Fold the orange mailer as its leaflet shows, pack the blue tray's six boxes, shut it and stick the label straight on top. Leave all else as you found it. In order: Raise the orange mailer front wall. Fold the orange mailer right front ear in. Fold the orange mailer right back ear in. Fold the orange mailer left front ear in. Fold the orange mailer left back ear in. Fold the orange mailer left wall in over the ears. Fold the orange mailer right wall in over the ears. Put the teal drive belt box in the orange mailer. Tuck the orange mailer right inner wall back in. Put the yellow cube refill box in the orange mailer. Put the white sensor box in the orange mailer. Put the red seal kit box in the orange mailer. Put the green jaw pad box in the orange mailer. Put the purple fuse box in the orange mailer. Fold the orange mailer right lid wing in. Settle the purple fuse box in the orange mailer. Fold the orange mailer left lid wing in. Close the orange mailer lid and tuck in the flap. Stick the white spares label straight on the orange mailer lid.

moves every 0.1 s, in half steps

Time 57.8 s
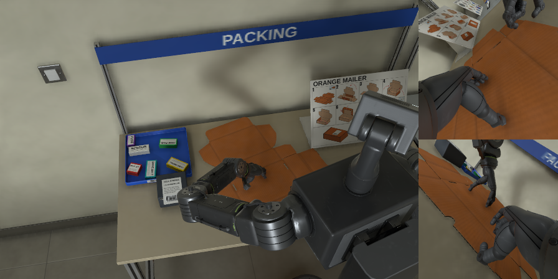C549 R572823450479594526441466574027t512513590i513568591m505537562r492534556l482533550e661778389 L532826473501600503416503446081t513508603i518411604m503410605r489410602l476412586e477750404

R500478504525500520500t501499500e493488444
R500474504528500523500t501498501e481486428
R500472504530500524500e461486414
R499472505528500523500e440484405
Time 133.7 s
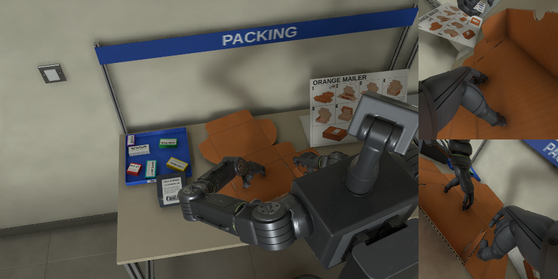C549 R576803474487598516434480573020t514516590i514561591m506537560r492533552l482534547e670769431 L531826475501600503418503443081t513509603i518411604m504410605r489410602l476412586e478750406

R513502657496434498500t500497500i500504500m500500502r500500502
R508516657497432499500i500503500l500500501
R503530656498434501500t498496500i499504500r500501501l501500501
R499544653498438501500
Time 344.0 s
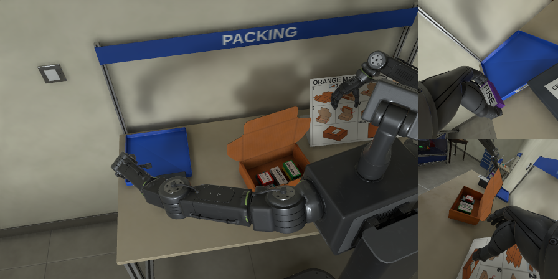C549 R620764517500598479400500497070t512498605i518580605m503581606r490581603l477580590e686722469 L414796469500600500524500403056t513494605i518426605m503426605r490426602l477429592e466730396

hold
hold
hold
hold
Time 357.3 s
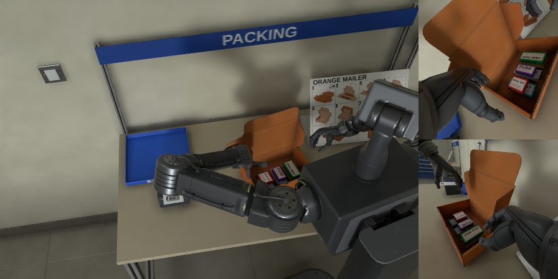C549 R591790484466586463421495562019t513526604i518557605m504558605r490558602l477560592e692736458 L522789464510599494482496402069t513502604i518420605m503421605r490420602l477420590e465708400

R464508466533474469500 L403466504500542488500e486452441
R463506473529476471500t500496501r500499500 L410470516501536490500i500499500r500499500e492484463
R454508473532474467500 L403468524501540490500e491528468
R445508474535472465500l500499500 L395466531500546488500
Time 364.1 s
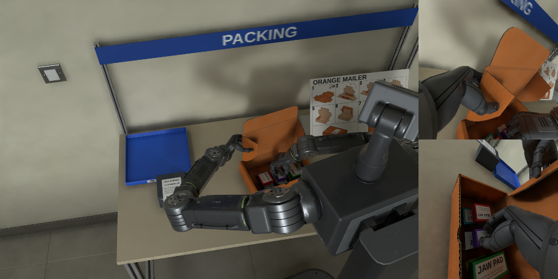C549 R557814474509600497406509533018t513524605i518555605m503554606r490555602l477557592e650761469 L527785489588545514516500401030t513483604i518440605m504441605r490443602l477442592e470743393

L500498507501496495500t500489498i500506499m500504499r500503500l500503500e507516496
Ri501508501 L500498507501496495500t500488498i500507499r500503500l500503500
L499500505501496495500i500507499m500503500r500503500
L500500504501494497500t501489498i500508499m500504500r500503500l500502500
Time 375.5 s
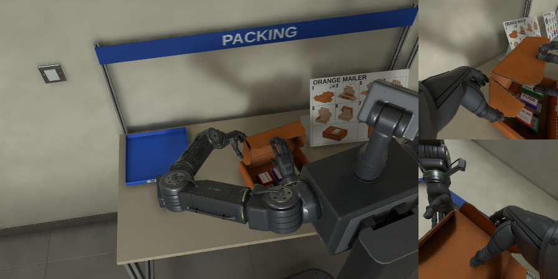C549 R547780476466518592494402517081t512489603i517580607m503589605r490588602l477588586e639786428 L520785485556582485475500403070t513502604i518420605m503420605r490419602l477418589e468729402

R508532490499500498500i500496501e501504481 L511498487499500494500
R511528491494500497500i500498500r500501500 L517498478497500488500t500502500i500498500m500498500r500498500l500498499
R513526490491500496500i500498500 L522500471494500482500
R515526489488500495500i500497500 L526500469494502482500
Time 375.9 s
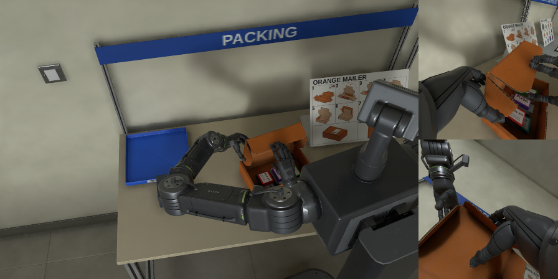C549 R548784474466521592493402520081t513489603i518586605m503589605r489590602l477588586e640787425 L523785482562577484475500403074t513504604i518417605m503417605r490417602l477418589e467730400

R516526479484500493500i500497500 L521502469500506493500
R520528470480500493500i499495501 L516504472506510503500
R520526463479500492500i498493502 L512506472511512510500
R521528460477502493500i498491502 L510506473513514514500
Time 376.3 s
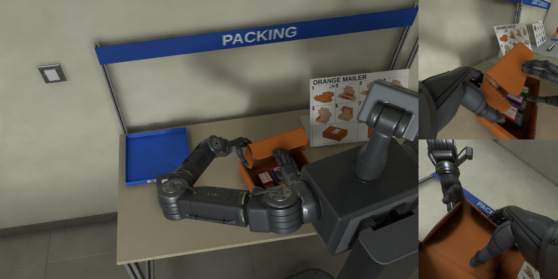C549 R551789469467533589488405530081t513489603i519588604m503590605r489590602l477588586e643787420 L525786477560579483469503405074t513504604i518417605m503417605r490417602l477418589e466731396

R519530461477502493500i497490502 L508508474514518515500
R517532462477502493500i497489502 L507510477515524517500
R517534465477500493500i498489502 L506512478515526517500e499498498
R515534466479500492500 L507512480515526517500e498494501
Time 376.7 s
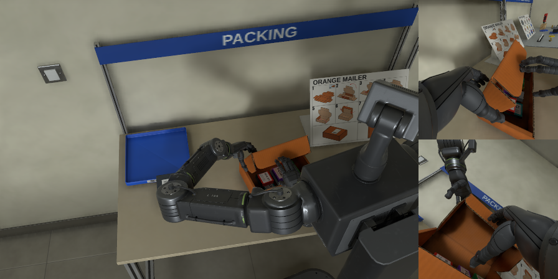C549 R553795462469545584485411543081t512489603i517584605m503590605r489590602l477588586e646787414 L526788472549586483456508411074t513504604i518417605m503417605r490417602l477418589e466731395

R515532470479500492500i499490502 L507512480515524517500
R512530472479500492500 L506514483516522516500
R511528475480500493500 L504514484516522516500
R510528478480500493500 L504514484516520516500
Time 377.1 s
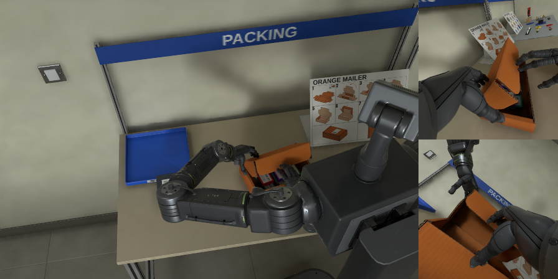C549 R555800457471556578481417553081t512489603i517577607m503590605r489590602l477588586e648787409 L526791469538591486443512419075t513504604i518416605m503417605r490417602l477418589e466730394

R511528480480500493500 L505514485516518516500
R510528482482500492500i500503500 L505516485517516513500
R509526483483500494500i501511498 L506516487517516513500
R508526486483500494500i501512497m500497501 L505516488516514512500
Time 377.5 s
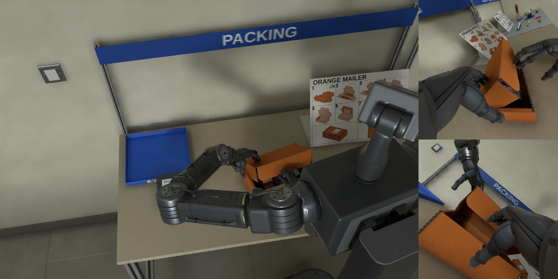C549 R557805453474565571478424561081t513489603i517582606m503591604r489590602l477588586e649787406 L526794467529595493434515426075t513504604i518416605m503417605r490417602l477418589e465731393

R506526490485500495500i501509498m500497502 L505514488513512511500i500502501
R504526491m500497502 L504514491511512507500
R503524494494500497500 L504514491510510508500i500503501
R503524494494500497500 L504514491507510508500
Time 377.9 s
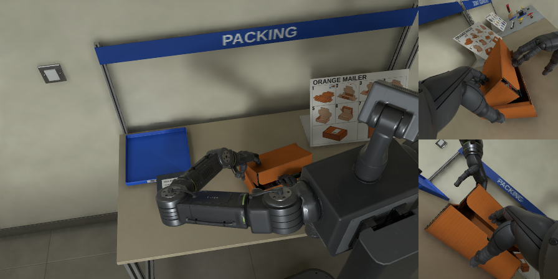C549 R557810451475569568476428565081t513489603i518589604m503588606r489590602l477588586e650787404 L527796466524597498428516432075t513504604i517416605m503417605r490417602l477418589e465732392

R505524493495500499500 L506516490508512509500
R504524491 L505520488511514510500
R505520493m501501499 L505526488512512509500
R505512493m501503499 L505528488511510510500i501503500
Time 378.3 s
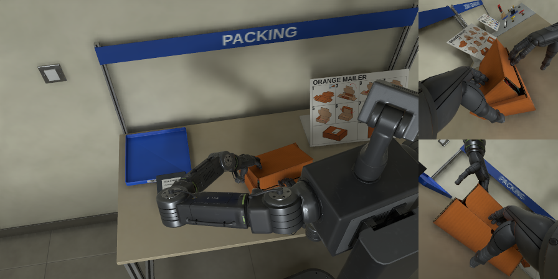C549 R558814450476571567476429566081t513489603i518588605m504586606r489590602l477588586e650787403 L527800465519598503423516438075t513504604i517415605m503417605r490417602l477418589e465733392

R513494467m500505499 L506530487510510513500
R522476443i500502499m500505499e521486448 L506526490508510518500i501505501
R522476446e519486445 L507528492505506516500
Ri500501500m499500500 L506518494501502513500i501506501
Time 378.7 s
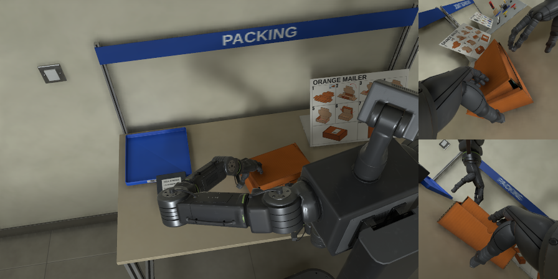C549 R561811442476571566475429566081t513489603i518587605m504591605r489590602l477588586e652785397 L527805463511599507419513443075t513504604i518416605m503417605r490417602l477418589e466734392

L504516495498500508500i501505501
Rm500499500 L502514496497500506500
L501514497
L501512497i500503501
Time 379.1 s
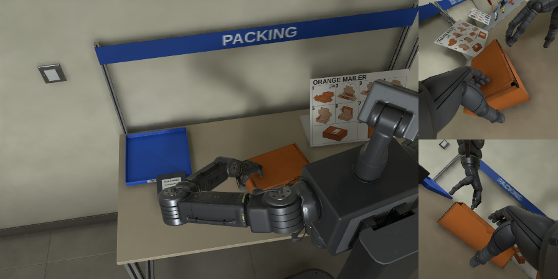C549 R561811442476571566475429566081t512489603i518589604m504590605r489590602l477588586e653785396 L527807463508600505419509443074t513504604i519419606m503416605r490417602l477418589e466734393

L502512496
L502512496
Li499501500
L502504499i499500500
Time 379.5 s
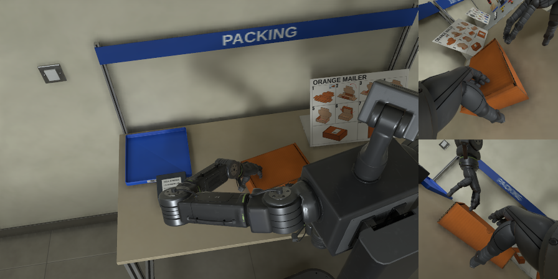C549 R561811442476571566475429566081t512489603i518589604m504590605r489590602l477588586e653785396 L527809462507600505419509443074t513504604i518420606m503416605r490417602l477418589e467735394

Li500499500
Li500498500
Li500498499m501502501
Li500498499
hold
hold
Lm500502501
hold
hold
Lm500503500
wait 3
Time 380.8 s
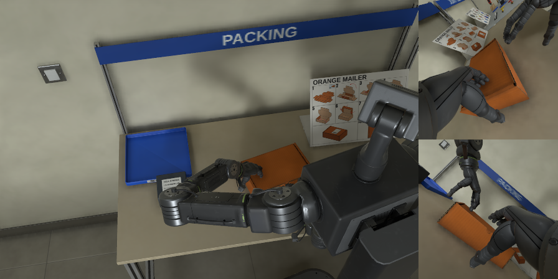C549 R561811442476571566475429566081t512489603i518589604m504590605r489590602l477588586e653785396 L527809463508600506419509443075t513504604i518417605m503417605r490417602l477418589e467735394

hold
hold
hold
hold
hold
hold
Lm501503501
hold
hold
hold
hold
hold
hold
hold
hold
Lm500504500
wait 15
Lm501504501
hold
hold
hold
hold
hold
hold
hold
hold
Lm500504500
hold
hold
hold
hold
hold
hold
hold
hold
hold
hold
Lm500503501
hold
hold
hold
Lm501503500
hold
hold
hold
hold
hold
Lm500503501
hold
hold
hold
hold
hold
hold
hold
hold
hold
Lm500503500
R503490501498496497500t500503501i500498501m500498500r500498500l500498501 L501488497502496499500t500498500i500502500m500501500r500503500l500501500
R504468502494484490500 L500456496513486495500t500488501i500507501m500503500
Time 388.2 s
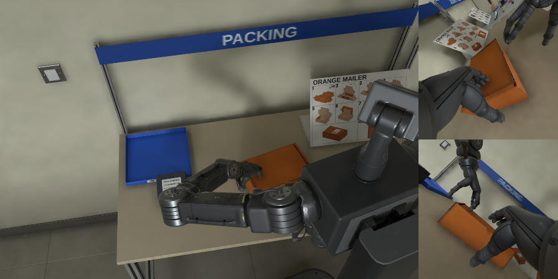C549 R561810442475572565474430567081t512490604i518588604m504588605r489589602l477586587e653785396 L527808462508599506420510441072t513503605i518418605m503418605r490418602l477420590e467735393

R506446506491474484500t500504501i500495501m500496500r500496500l500498501 L491424489524476490500t501477501i500512501m500506500r500505500l500502501e478468439
R510434517489466481500t500508502m500499500r500497500l500498501 L473414474532470488500t502464496i499519500m500510499e474458408
R515436530488464479500t500503500i500501500m500499500r500499500l499501499 L452426461533468485500t500504499i500500499m500502500l499502501e480462387
R518450547488462479500t500503500i500500499m500496500r500496500l500499500 L432452452533468485500t499510499i500500499m500506500r500508500l499504501
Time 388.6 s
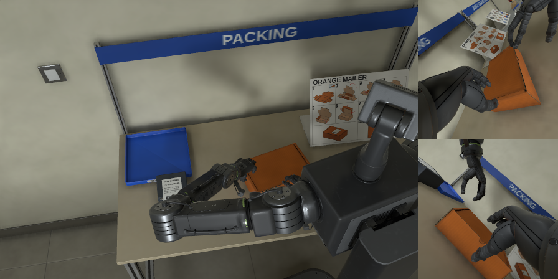C549 R562800445473579554453440564076t513497605i518583606m504586605r490586602l477585587e660783399 L521794459512596526433528432043t513483605i517430606m503425605r490422602l477422591e463729379

R521464555487464482500t500503499i500500499m500495500r500495500l500496502 L422476450531468486500l499504501
R520480558488466484500t500503500i500500499m500495500l500495503 L424494454530472487500t500506500i500499500m500502500r500503500l500502501
R521488555491470484500i500502499m500496500r500497500 L427504459526476489500t500501500i500501500m500502500r500502500l500501500
R522492557490470483500t500503500i500497498m500495500r500496500l500496502 L425512463526474489500l500502500e511490436
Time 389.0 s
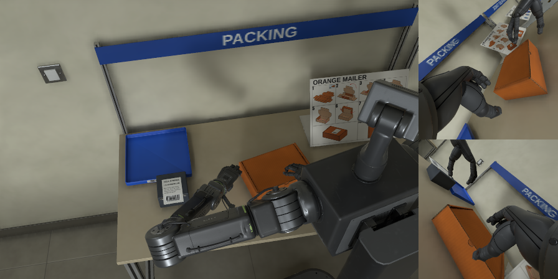C549 R565797455472586543434450556068t513499605i517579607m504580605r490580602l477581590e668781414 L508793452514588545447545428050t513492605i517429605m503429605r490428602l477426592e463726360

R525494562489468481500t500511500i500503499m500498500r500498500l500499501 L415520462530470487500i500501500m500501500r499500500l500501500e509490453
R525492566486464480500t501523499i500496500m500495500r500499500l500499500 L406524462532468488500t500499500i500501500r500503500l500504500
R526492568486462480500t500502500i500502499r500496500l500497501 L403524461534466487500t501488499i500507500m500503500r500506500l500506500
R525492571486462480500t500497500i500495499m500495500r500495500l500495501 L402526462532466488500t500497500i500503500r500502500l500502500
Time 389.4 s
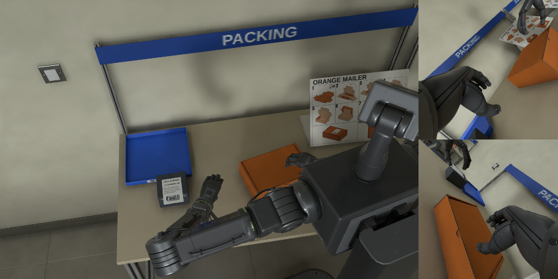C549 R569796467474592531418463543052t513512605i517578606m504575605r490576602l477575592e674773436 L492796446511577563466562430041t513486604i517434605m503431605r490433602l477431592e464724353

R525492571485464479500t499497500i500496499m500499500l500498501 L402526460532466488500t500497500i500504500m500505500r500504500l500503500
R525492571485464479500t500513499i500499501m500498500l499501500 L402526460532466488500t499498500i500504500m500505500r500505500l500505500
R526492568485464479500t500501500i501500500m500497500r500498500l499501499 L404526459534466487500m500505500l500505500
R527492570486464480500t500499500i500494499m500495500r500495500l500497500 L405526460534466487500t500496500i500505500m500505500r500505500l500505500
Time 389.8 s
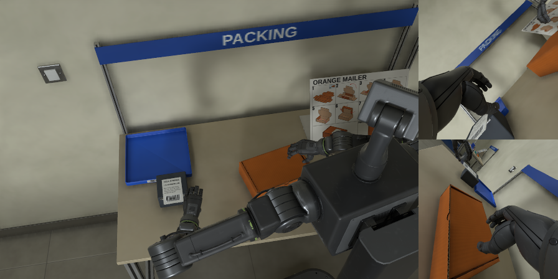C549 R574795479482597518406477525046t513515605i518575606m504571605r490573602l477573592e678758455 L474800440503562578485577439034t512484604i517438605m503437605r490438602l477436592e465728352

R525492571486464480500t500497500i500493499m500495500r500495500 L405526460534466487500t500498500i500501500m500502500r500504500l500504500
R524492572485464479500t500502500i500491500m500495500r500495500l500496500 L406526462532466488500t501489498i500506499m500503499r500505500l500505500
R524492572485464479500t500503500i500495500m500495500r500495500l500497500 L406526462532464488500t500499500i500502500m500503500r500503500l500502500
R523492570485464479500t500504500i500495500m500495500r500495500l500497500 L427520471526472489500t500499500i500501500m500501500l500502500
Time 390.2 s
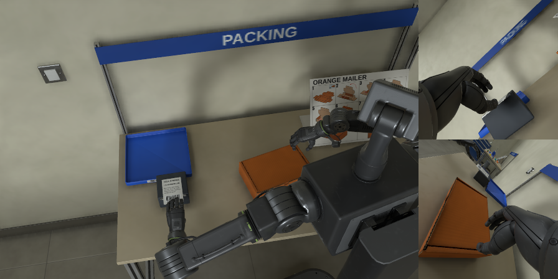C549 R578794491492599507400492505038t513515605i518565605m504565605r490566602l477568592e676746467 L457804434491546588503589454024t513478604i517442605m503441605r490443602l477440592e468738353

R523492568486464480500i500495500m500495500r500495500l500497500 L458512480516482495500t501485496i500508498m500505499
R519492552489470485500t501510498i500493499m500498499l500495500 L486504492506492499500t500499500i500501500m500502500
R512494528t500501500i500498500m500498500l500500499 Lt501492498i500505499m500503499
R505496509498494497500t501511498i500494499m500497500l500498500 Lt502483493i500510497m500506498
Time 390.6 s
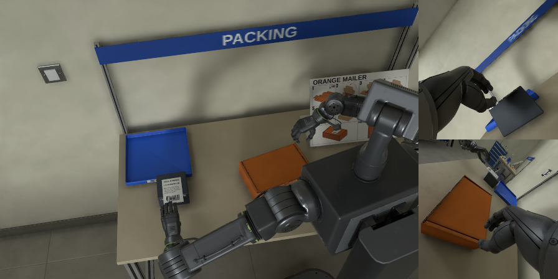C549 R581793500500600500401499490027t513521604i518560605m504561605r490562602l477565592e671742473 L454805432487542590506591458012t513471602i517447604m503444604r490443602l477441592e470742354

Rt499497501i500502501m500499501 Lt499505502i500498501m500500501
Ri500502500
Rm500501500
Rt500497500 Lt500506501
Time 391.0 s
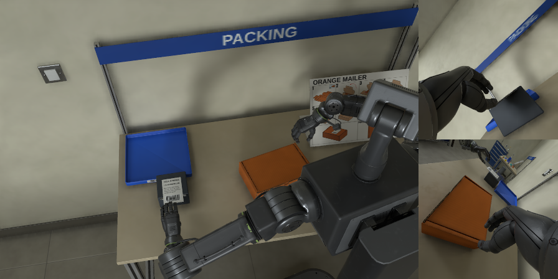C549 R581793500500600500401500490029t512519605i518561605m504561605r490562602l477563592e671742473 L454805432487542590506591458020t512476605i517444605m503444605r490443602l477441592e470742354

hold
R503500498 L499498498
hold
hold
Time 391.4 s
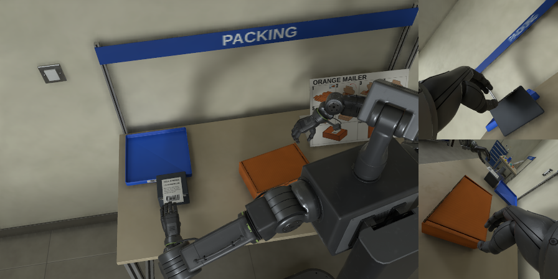C549 R581793500500600500401500490031t513518604i518561605m504561605r490562602l477563592e671742473 L453805432487542590506591458021t513478604i517444605m503444605r490443602l477441592e470742354

L502498499
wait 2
L499516519e514530504
L498532536e522552515
L495532542
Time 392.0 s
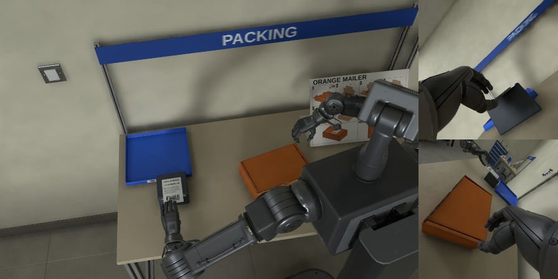C549 R581793500500600500401500490031t513518604i518561605m504561605r490562602l477563592e671742473 L453809436487542590506591458021t513478604i517444605m503444605r490443602l477441592e472746354

L494516538
L495502535
L498498532
L499498522
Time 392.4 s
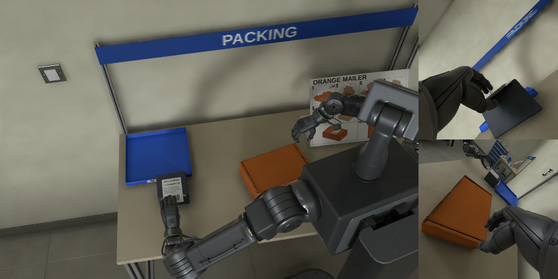C549 R581793500500600500401500490031t513518604i518561605m504561605r490562602l477563592e671742473 L452810443487542590506591458021t513478604i517444605m503444605r490443602l477441592e473751358

hold
hold
Lt500497500i500503500m500503500r500503500l500503500
Lt500495500i500505500m500505500r500506500l500505500
Lt500495500i500505500m500506500l500505500
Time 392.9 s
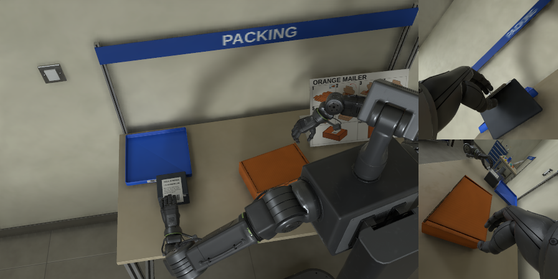C549 R581793500500600500401500490031t513518604i518561605m504561605r490562602l477563592e671742473 L452810444487542590506591458016t513475604i517446605m503446606r490445602l477444592e474751359

Lt500496500i500505500m500506500r500506500l500505500
Lt500496500i500505500m500506500r500506500l500505500
Lt500496500i500506500m500506500r500506500l500505500
Lt500496500i500506500m500506500r500506500l500505500
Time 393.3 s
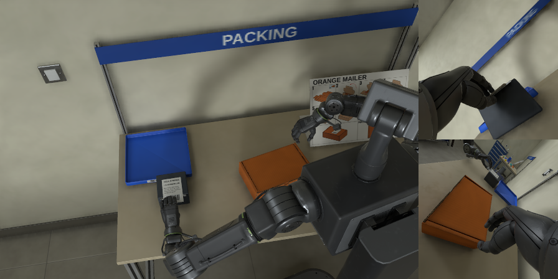C549 R581793500500600500401500490031t513518604i518561605m504561605r490562602l477563592e671742473 L452810444487542590506591458005t513470604i517453606m503453606r490453603l477450592e473751359

Lt500496500i500506500m500501499r500505500l500505500
Lt500495500i500501499l500504500
Lt500495500i500500499l500503500
L502498496t500494498i500506498m500504499r500503499l500506500
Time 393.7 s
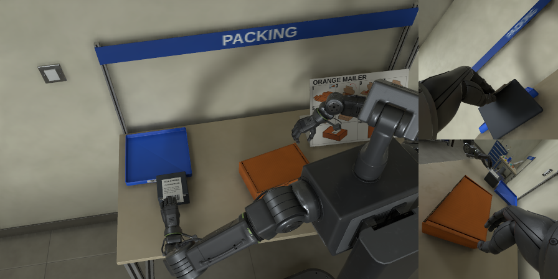C549 R581793500500600500401500490031t513518604i518561605m504561605r490562602l477563592e671742473 L452810443487542590506591458001t513468605i518455606m503454605r489456603l477455592e473751358

L504486486t502483492i499512495m500507498r501505498
L506470475t503473485i498518492m501509496r501506497
L508456465t503473485m501508496r501506497
L507448461t504473485i498517492m501508496
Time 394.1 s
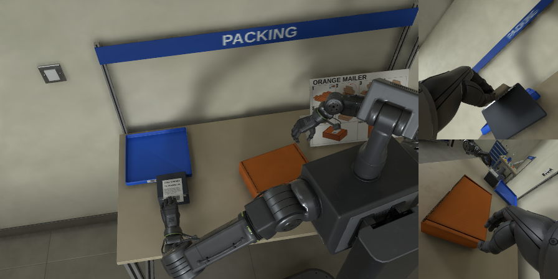C549 R581793500500600500401500490031t513518604i518561605m504561605r490562602l477563592e671742473 L452806441486543589506590458000t513465604i518457606m504457605r489459602l477461592e471746355

L506444471t503474486i497518491m500509496r501503499
L504444479i497519491m500510495
L505442485t503476487
L505442485
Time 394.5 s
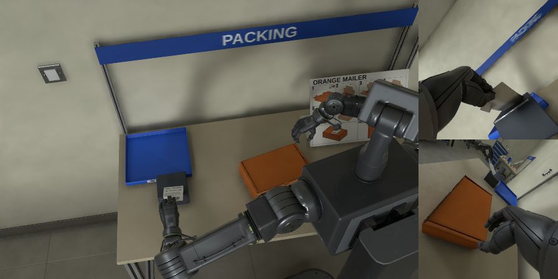C549 R581793500500600500401500490031t513518604i518561605m504561605r490562602l477563592e671742473 L453796436486543589506590458000t513464603i518457606m505456606r490462601l477461592e468736351

L505440485
L504444484
L503460489
Lm499511494
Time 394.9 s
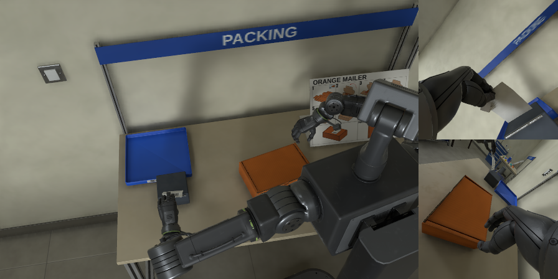C549 R581793500500600500401500490031t513518604i518561605m504561605r490562602l477563592e671742473 L453787434486543589506590458000t513464603i518457606m505456606r490462601l477461592e466725350

hold
hold
hold
L540496514500496500500
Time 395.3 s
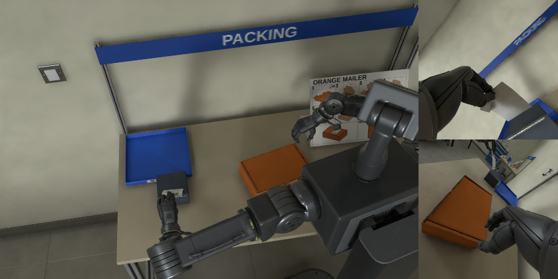C549 R581793500500600500401500490031t513518604i518561605m504561605r490562602l477563592e671742473 L453786434487542590506591458000t513464603i518457606m507456605r490462601l477461592e466725350

L581496531500492500500t504475487i498518491m497512493
L609494543500488500500
L615494546500488500500
L617494545500488500500m500510494
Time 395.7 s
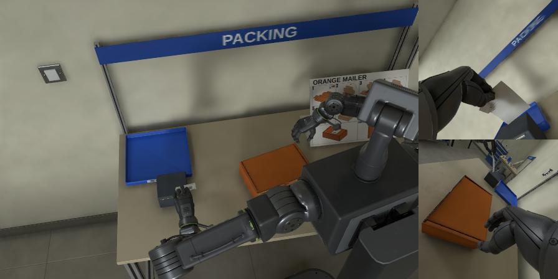C549 R581793500500600500401500490031t513518604i518561605m504561605r490562602l477563592e671742473 L468786440481543588509590458000t513464603i517457606m503457605r490462601l477461592e466729350

L617494545500490500500
L615494546500490500500m502508496
L615494546500490500500e529584518
L616494548500488500500e537594524
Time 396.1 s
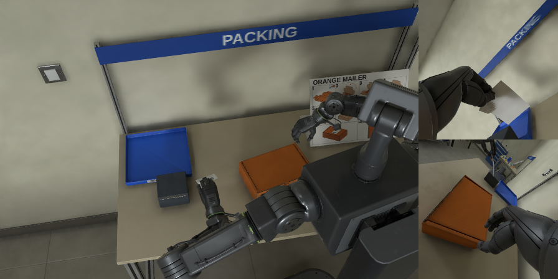C549 R581793500500600500401500490031t513518604i518561605m504561605r490562602l477563592e671742473 L488785448474543587512590459000t513464603i517457606m503457605r490462601l477461592e470741351

L618494547500488500500i499519491m502509495
L616496548500490500500
L615496546502490499500t504476487m500510494
L615498546502490499500m498511493e594610531
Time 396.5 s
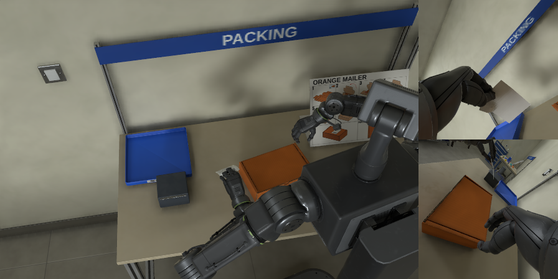C549 R581793500500600500401500490031t513518604i518561605m504561605r490562602l477563592e671742473 L508785457468543585515590460000t514464603i518457606m506457605r490462601l477461592e480760357

L615500546500490500500
L615502546500490500500e617596534
L613502547501492502500e622584538
L612504546500494500500e616568544
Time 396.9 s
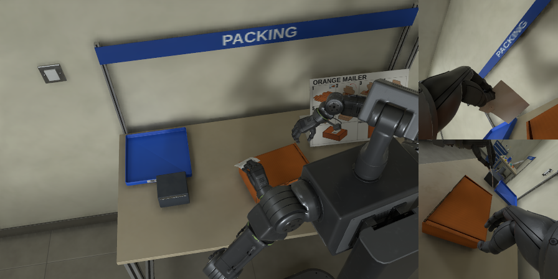C549 R581793500500600500401500490031t513518604i518561605m504561605r490562602l477563592e671742473 L528785466462542582518591462000t514464603i518457606m504457605r490462601l477461592e500778363

L612504546
L612502546
L610504545
L602518540e597524543
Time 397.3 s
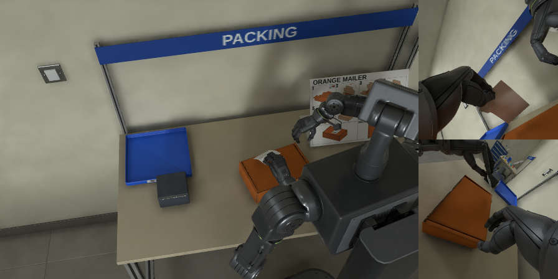C549 R582793500500600500401500490031t513518604i518561605m504561605r490562602l477563592e671742473 L548785474461542582518591462000t514464603i518457606m504457605r490462601l477461592e519786372

L586534533e588516532
L557540515
L530538499
L511532487
